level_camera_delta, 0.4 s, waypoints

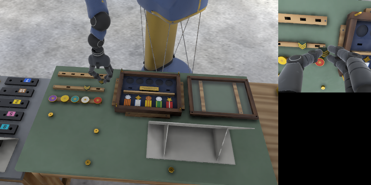R -195 989 903, 0 100 0, 100 0 -7, 13, tips 0 -18 177, 15 18 179, -15 18 178. Base. Camera 1094, 1 78 63, 100 -1 0

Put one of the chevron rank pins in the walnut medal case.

R659489496501500500487t500525488i500481491m500482492
